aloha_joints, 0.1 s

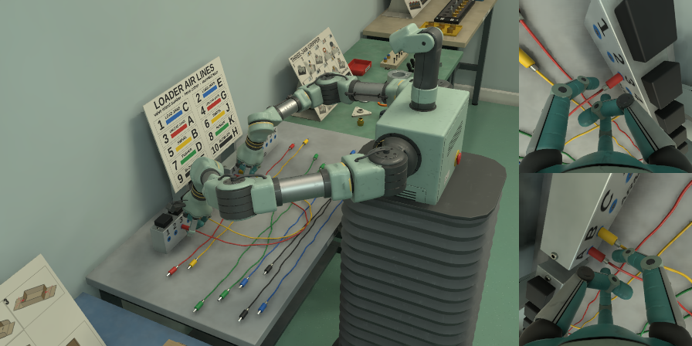R joints 82 14 -96 80 -143 88 46, 624 -33 53, 36 0 -93, -93 0 -36, 29, tips 0 29 103, 17 9 146, -17 10 146. L joints 88 43 -105 89 -128 70 34, 623 279 54, 36 0 -93, 93 0 36, 29, tips 0 -29 102, 17 -10 146, -17 -9 146. Torso joints 390. Base. Camera -312 1406 1160, 43 -72 -54, -87 -49 -5
[1.538, 0.759, -1.835, 1.549, -2.234, 1.220, 0.586, 0.20, 0.000, -0.029, 0.102, 0.017, -0.010, 0.146, -0.017, -0.009, 0.146, 1.435, 0.239, -1.670, 1.393, -2.488, 1.529, 0.804, 0.21, 0.000, 0.029, 0.103, 0.017, 0.009, 0.146, -0.017, 0.010, 0.146, 0.390, 0.000, 0.000, 0.000]

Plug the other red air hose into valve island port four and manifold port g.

[1.549, 0.762, -1.835, 1.559, -2.234, 1.233, 0.593, 0.20, 0.000, -0.029, 0.102, 0.016, -0.010, 0.146, -0.017, -0.009, 0.146, 1.444, 0.240, -1.670, 1.402, -2.485, 1.540, 0.807, 0.20, 0.000, 0.029, 0.103, 0.017, 0.009, 0.146, -0.017, 0.009, 0.147, 0.390, 0.000, 0.000, 0.000]
